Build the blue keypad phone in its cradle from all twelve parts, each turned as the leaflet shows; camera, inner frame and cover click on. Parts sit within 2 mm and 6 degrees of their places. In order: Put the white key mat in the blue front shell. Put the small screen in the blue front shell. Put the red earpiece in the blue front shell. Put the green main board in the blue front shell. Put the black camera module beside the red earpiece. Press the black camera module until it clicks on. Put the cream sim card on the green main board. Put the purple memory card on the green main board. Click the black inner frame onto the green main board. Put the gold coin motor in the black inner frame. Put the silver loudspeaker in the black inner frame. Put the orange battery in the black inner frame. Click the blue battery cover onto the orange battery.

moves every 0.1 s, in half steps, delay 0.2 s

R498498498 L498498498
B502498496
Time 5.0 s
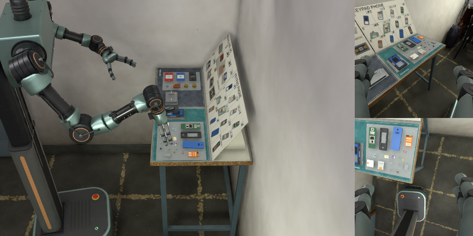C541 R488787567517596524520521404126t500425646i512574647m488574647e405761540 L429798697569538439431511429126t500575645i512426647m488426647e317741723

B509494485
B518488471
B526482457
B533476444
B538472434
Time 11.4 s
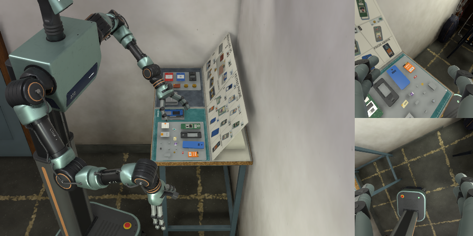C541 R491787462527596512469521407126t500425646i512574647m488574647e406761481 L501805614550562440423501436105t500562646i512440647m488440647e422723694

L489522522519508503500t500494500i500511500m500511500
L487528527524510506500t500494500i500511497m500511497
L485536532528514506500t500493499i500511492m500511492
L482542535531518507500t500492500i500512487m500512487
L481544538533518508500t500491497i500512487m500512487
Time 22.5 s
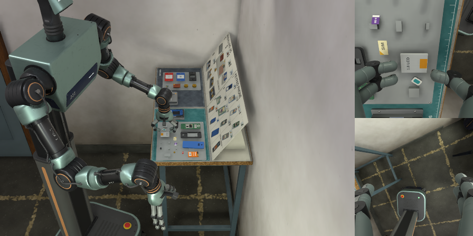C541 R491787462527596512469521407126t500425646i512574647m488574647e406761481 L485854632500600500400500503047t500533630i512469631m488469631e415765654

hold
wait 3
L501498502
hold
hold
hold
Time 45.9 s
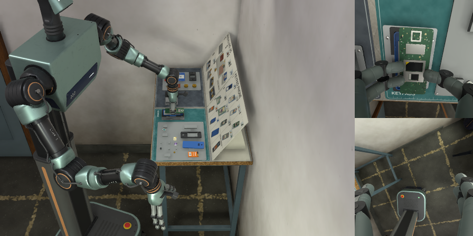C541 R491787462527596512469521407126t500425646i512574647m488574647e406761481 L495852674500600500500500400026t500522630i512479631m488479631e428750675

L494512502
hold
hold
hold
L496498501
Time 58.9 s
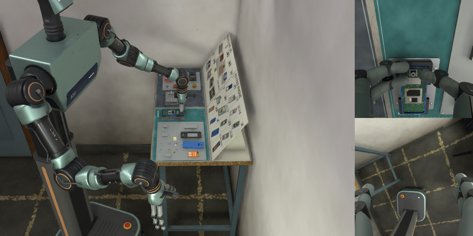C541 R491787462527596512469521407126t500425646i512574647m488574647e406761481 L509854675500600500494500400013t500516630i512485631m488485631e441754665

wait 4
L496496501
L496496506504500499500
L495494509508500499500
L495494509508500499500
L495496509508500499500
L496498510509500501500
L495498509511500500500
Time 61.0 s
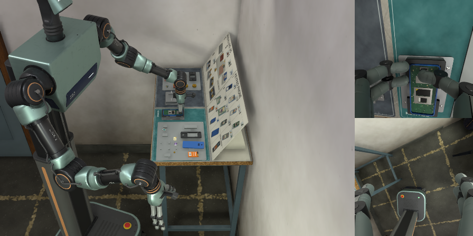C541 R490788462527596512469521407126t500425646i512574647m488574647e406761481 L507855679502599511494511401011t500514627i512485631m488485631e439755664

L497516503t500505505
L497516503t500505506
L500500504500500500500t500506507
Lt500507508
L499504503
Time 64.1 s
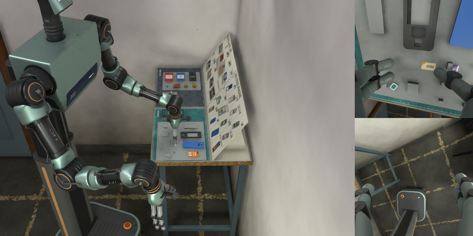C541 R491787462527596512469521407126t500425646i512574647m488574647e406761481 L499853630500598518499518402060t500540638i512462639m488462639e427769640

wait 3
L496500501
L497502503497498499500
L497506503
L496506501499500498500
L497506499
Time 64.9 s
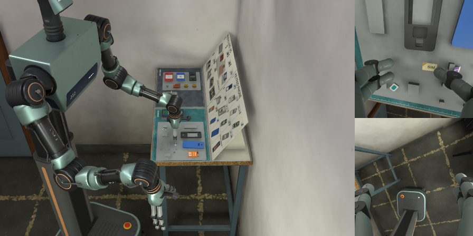C541 R491787462527596512469521407126t500425646i512574647m488574647e406761481 L499854631500598517500517402060t500540638i512462639m488462639e427769641

L497506499
hold
L498500501
hold
hold
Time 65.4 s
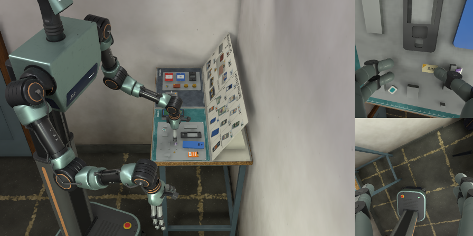C541 R491787462527596512469521407126t500425646i512574647m488574647e406761481 L499856631501598517500517402060t500540638i512462639m488462639e426769640

L499500503
L498500507
L497500510
L498500512t500499500
L498500512
L499500513
L499500513
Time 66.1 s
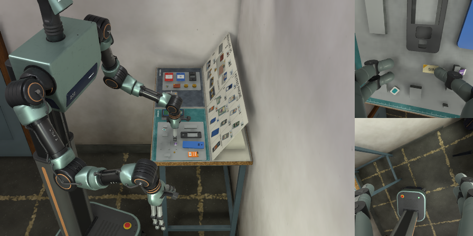C541 R491788462527596512469521407126t500425646i512574647m488574647e406761481 L499856633501599517500517401060t500540638i512462639m488462639e427769642

L498500512
L497500510
L497500510
L499500509
L500498504
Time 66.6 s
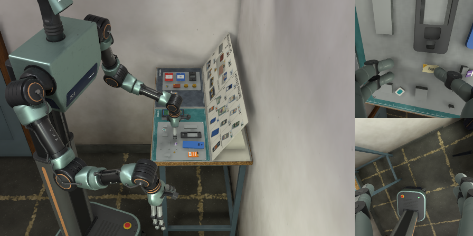C541 R491788462527596512469521407126t500425646i512574647m488574647e406761481 L499856635500599517500517401060t500540638i512462639m488462639e427768644

L498494501t500498500
L499490496
L498488494t500500499
L499488496t500501500
L499488496
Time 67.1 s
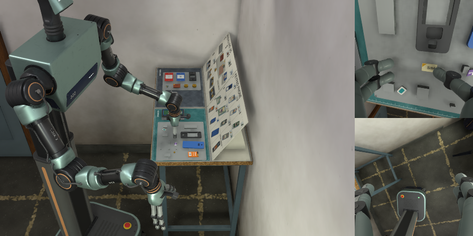C541 R491787462527596512469521407126t500425646i512574647m488574647e406761481 L499855635501598517500517402059t500538637i512462639m488462639e426768644

hold
L498498501
hold
hold
L497494497496500500500t500495495i500508492m500508492
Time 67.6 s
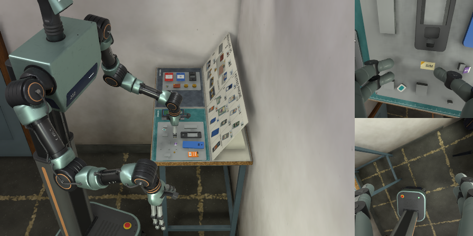C541 R491787462527596512469521407126t500425646i512574647m488574647e406761481 L499853635501598517500517402060t500539638i512462639m488462639e426768644

L497492493494500500500t500488492i500512492m500512492
L496494491489502500500m500511494
L496496489487502501500t500493496i500509498m500509498
L493500488486502501500i500506499
L495502487485500500500t500498500m500505500
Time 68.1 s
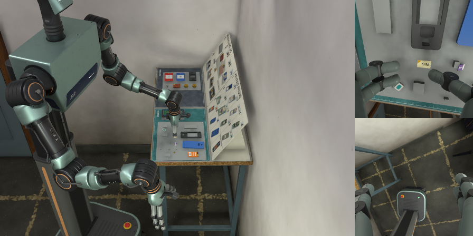C541 R491787462527596512469521407126t500425646i512574647m488574647e406761481 L498853633500599511499511401037t500528630i512474631m488474631e426767647

L494506490487500499500t500497500
L494508491491502499500t500495500m500500499
L496510495494502500500t500494499i500501499m500501499
L499510496496500500500t500498500i500501500
Li500501500m500502500
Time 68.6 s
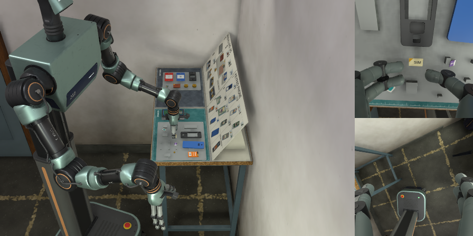C541 R491787462527596512469521407126t500425646i512574647m488574647e406761481 L497855630500600501498501400027t500523629i512478630m488479630e425767648

Lt500502500i500500501m500500501
Lt500501500
Lt500499500m500499500
Lt500499500
L497502499
L497504499500498500500
L499506498
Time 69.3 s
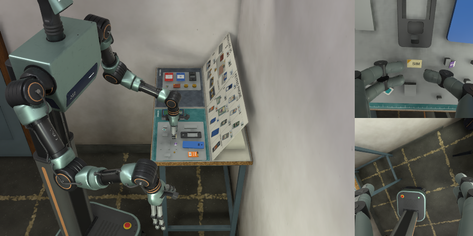C541 R491787462527596512469521407126t500425646i512574647m488574647e406761481 L497856630500600500498500400026t500522629i512478631m488479631e425767648

L500508500
L498510501
L496510501
L498510501
L498508501
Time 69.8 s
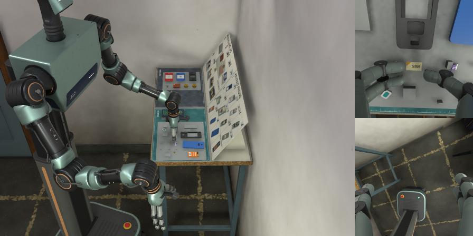C541 R491787462527596512469521407126t500425646i512574647m488574647e406761481 L497858630500600500499500400026t500522629i512478631m488479631e426767647

L497504499
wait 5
Li500501499
L498500501
hold
hold
Lt500496500i500504500m500504500
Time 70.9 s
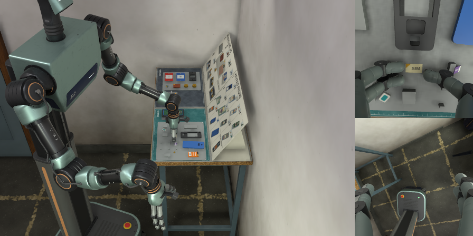C541 R491787462527596512469521407126t500425646i512574647m488574647e406761481 L497860630500600500499500400026t500522629i512479630m488479630e427768646

Lt500495500
Li500504500m500505500
Lt500497500i500504500m500505500
Lt500502500i500500501m500505500
L498498501m500505500
Lm500505500
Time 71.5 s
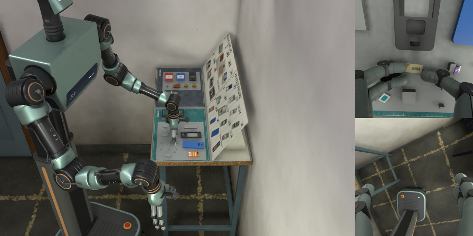C541 R491787462527596512469521407126t500425646i512574647m488574647e406761481 L497860630500600500499500400017t500518630i512482631m488485630e427767646

Lm500505500
Lm500505500
Lm500505500
Lm500505500
Lt500497500i500502500m500500499
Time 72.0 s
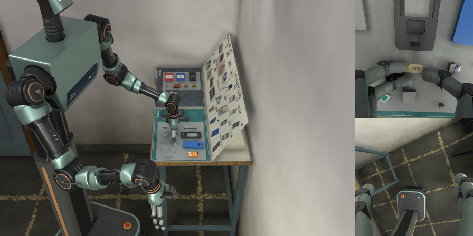C541 R491787462527596512469521407126t500425646i512574647m488574647e406761481 L497860630500600500499500400016t500520629i512482631m488492630e427767646

Lm500499500
Li500502499
Lt500498499
Li500502499
hold
hold
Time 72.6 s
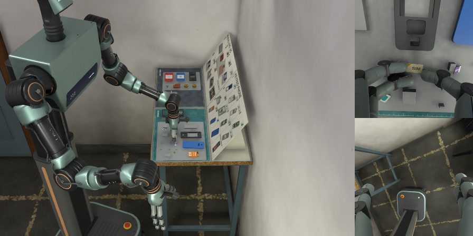C541 R491787462527596512469521407126t500425646i512574647m488574647e406761481 L497860630500600500499500400013t500518629i512483631m488493630e427767646

L498488501
L498478501
L497468510
L496462523
L495458552500498500500
L494462582500496500500
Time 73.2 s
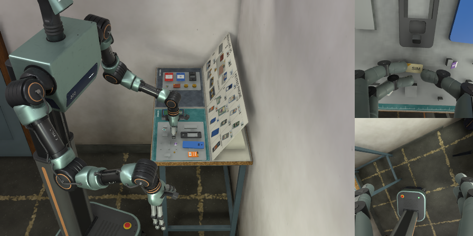C541 R491788462527596512469521407126t500425646i512574647m488574647e406761481 L497854632501600500499500400013t500518629i512483631m488493630e425766650

L492470611500494500500
L492482626
L490496622501496502500
L493506602500496500500
L495512579500496500500
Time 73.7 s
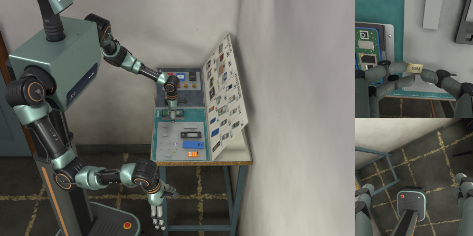C541 R491787463527596512469521407126t500425646i512574647m488574647e406761481 L495849662500600500503500400013t500518629i512483631m488493630e426753671

L494514561
L496516538500498500500
L495516526
L496516512
L498514505
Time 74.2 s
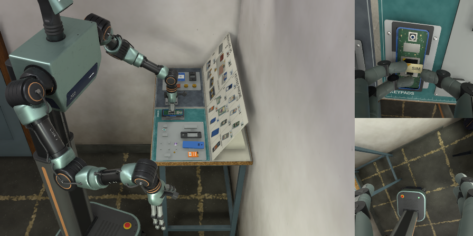C541 R491787462527596512469521407126t500425646i512574647m488574647e406761481 L495853674500600500505500400013t500518629i512483631m488493630e428750674

hold
L498500501
hold
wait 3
L497496499
hold
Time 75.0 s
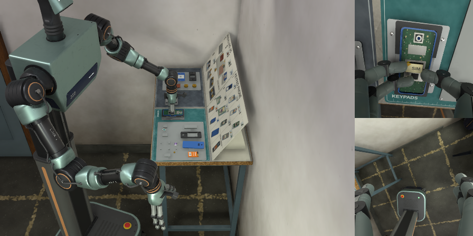C541 R491787462527596512469521407126t500425646i512574647m488574647e406761481 L495855675500600500505500400013t500518629i512483631m488493630e429751673

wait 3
L497500499
L497502499
L497504499
L499504498
hold
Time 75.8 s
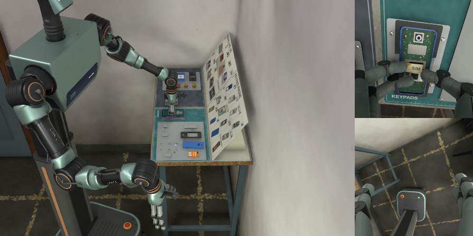C541 R491787462527596512469521407126t500425646i512574647m488574647e406761481 L494855675500600500505500400013t500518629i512483631m488493630e429752672

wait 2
Lt500499500i500501500
Lt500501500i500501500
Lt500502500i500498500m500498500
Lt500503500i500497500m500497500
Lt500501500i500498500m500496500
hold
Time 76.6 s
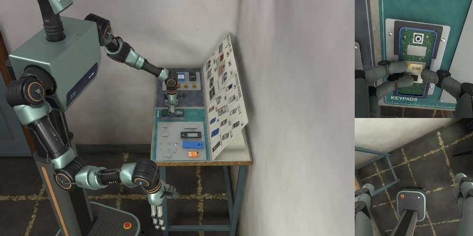C541 R491787462527596512469521407126t500425646i512574647m488574647e406761481 L495856675500600500505500400016t500520629i512482631m488492630e429752672

Li500499500
hold
hold
L497486497t500508500i500492500m500487500
L497476493500498500500t500517501i500484504m500479501
L499470477502492499500t500518507i500481510m500475508
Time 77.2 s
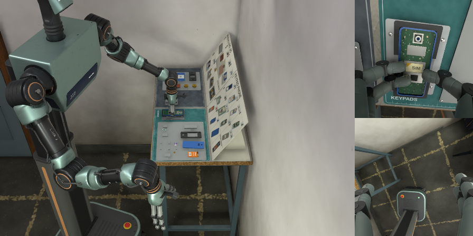C541 R491787462527596512469521407126t500425646i512574647m488574647e406761481 L494854674500600500505500400026t500524629i512477631m488483631e429752672

L500472457503486501500t500512507i500488507m500483508
L501474426506476504500t500505505
L502478402509468505500
L503484383510462504500
L502490376510458504500t500499500
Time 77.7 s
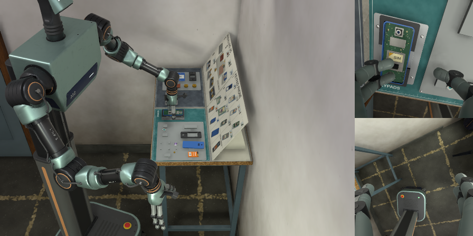C541 R491787462527596512469521407126t500425646i512574647m488574647e406761481 L495848657497600505525505403059t500539637i512462639m488462639e426754670

L503496378510458504500
L504500385510462503500t500501501
L501504405510470503500
L501506426507476502500
L499510444504482500500
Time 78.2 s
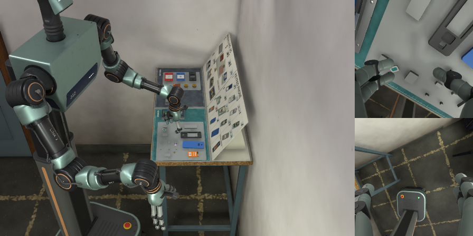C541 R491788462527596512469521407126t500425646i512574647m488574647e406761481 L496848630492599511553514417060t500539638i512462639m488462639e427768646

L500510461504486500500
L499512475503490501500
L500512483
L499508492500498500500
hold
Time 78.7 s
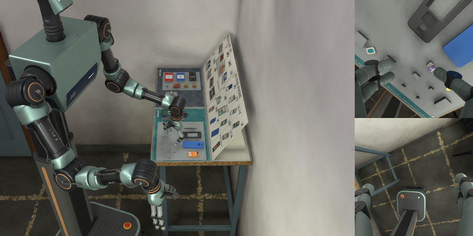C541 R491787462527596512469521407126t500425646i512574647m488574647e406761481 L496851620489599513563517424060t500539638i512462639m488462639e430770634

hold
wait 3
L499500503
hold
hold
hold
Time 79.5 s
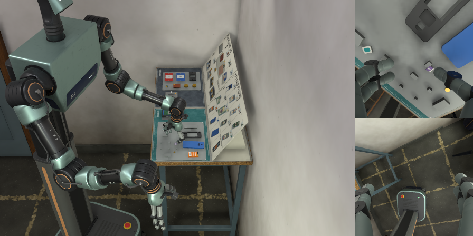C541 R491787462527596512469521407126t500425646i512574647m488574647e406761481 L497852620489599513563517424060t500539638i512462639m488462639e430770634

hold
L496502501
L496506501
L496508501
L498508501
L500510500
L500510500
L497508499
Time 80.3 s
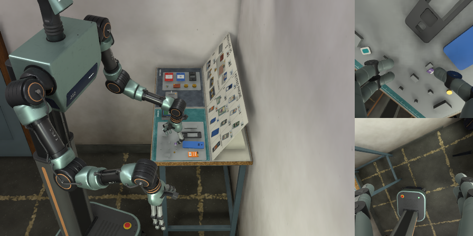C541 R491787462527596512469521407126t500425646i512574647m488574647e406761481 L496855620489599513563517424060t500539638i512462639m488462639e430770634

L494506500
L492502501
L488500503
L487500501
L487500501
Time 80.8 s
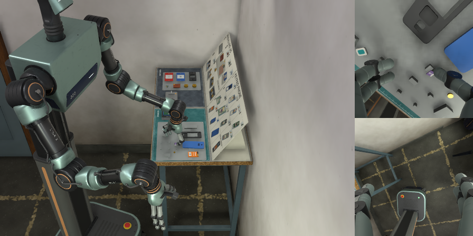C541 R491787462527596512469521407126t500425646i512574647m488574647e406761481 L496856620489599513563517424060t500539638i512462639m488462639e430770633

L489500500t500499500
L487500501
L487500501
L488498503
L488498503
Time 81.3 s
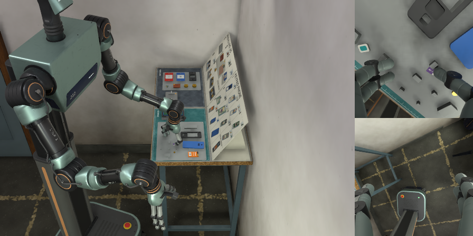C541 R491788462527596512469521407126t500425646i512574647m488574647e406761481 L493856620489599513563517424060t500539638i512462639m488462639e427771634

L489500504
L491498504
L494496502502504499500
L499494498502508499500
L501494497500506500500t500501500
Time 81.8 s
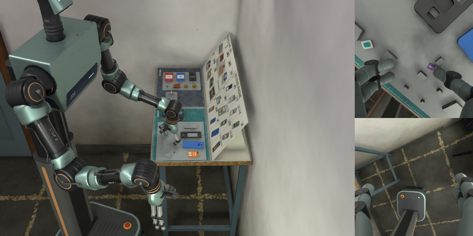C541 R491787462527596512469521407126t500425646i512574647m488574647e406761481 L491856621489599513563517424059t500539638i512462639m488462639e425771635

hold
hold
hold
L503494501500520500500
L507490502500540500500
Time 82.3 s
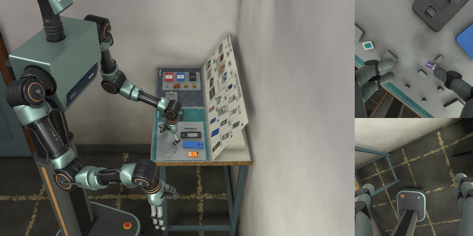C541 R491787462527596512469521407126t500425646i512574647m488574647e406761481 L491855620490599514560517422060t500539638i512462639m488462639e425771635

L511490500500552500500
L513490501500558500500
L512494502500554500500
L510498503500544500500
L505498502500526500500
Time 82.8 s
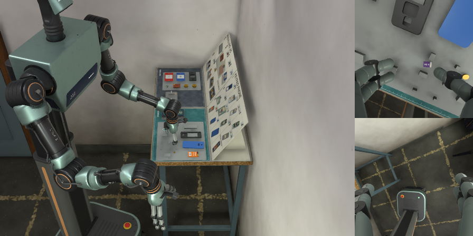C541 R491787462527596512469521407126t500425646i512574647m488574647e406761481 L495853621497598517517517403060t500539638i512462639m488462639e424771634

hold
hold
hold
L498502505
L497506510
L497510510
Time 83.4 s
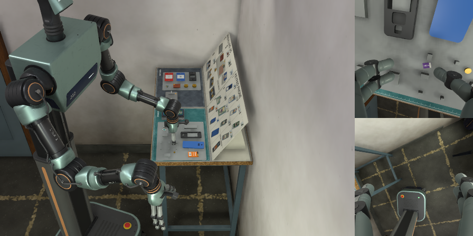C541 R491787462527596512469521407126t500425646i512574647m488574647e406761481 L495853621498598517510517402060t500539638i512462639m488462639e424771634

L498510507
L497506503
L498504501
hold
hold
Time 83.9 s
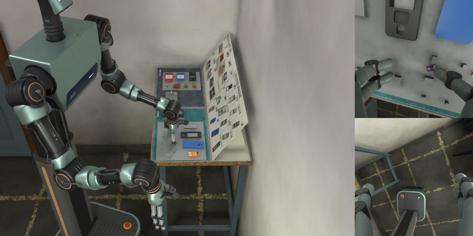C541 R491787462527596512469521407126t500425646i512574647m488574647e406761481 L495856623498598517510517402060t500539637i512462639m488462639e424771635

hold
L499500503
L498500507
L498500512
L499500513
L498500512t500499500
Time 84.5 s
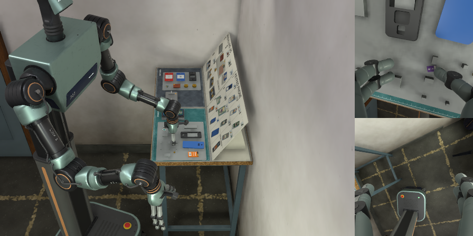C541 R491788462527596512469521407126t500425646i512574647m488574647e406761481 L495856624498599517510517402060t500540638i512462639m488462639e425771635

L498500512
L498500512
L498500512
L498500512
L498500512t500499500
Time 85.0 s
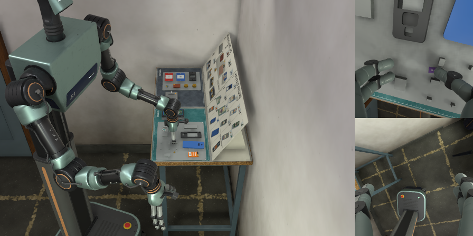C541 R491787462527596512469521407126t500425646i512574647m488574647e406761481 L495856626498599517510517402060t500540637i512462639m488462639e425770637

L499498509
L499498503t500498500
L499494496
L500490494t500499500
L499486496t500501500
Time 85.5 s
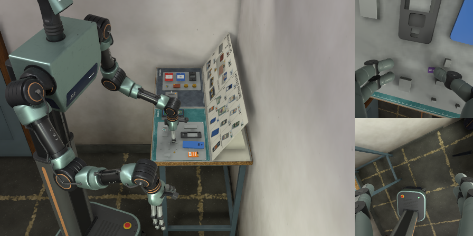C541 R491787462527596512469521407126t500425646i512574647m488574647e406761481 L495856628498598517510517402059t500538637i512462639m488462639e425770639

L499486496
L497490499
L497494499
hold
hold
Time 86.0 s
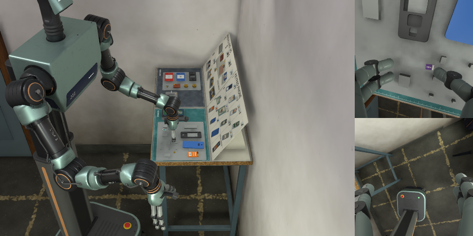C541 R491787462527596512469521407126t500425646i512574647m488574647e406761481 L495853627498598517510517402060t500539637i512462639m488462639e424770639

hold
hold
hold
L499500498
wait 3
L497496499497500499500t500495495i500508492m500508492
L496494495496500500500t500488492i500512492m500512492
L495494493496500500500i500511493m500511493
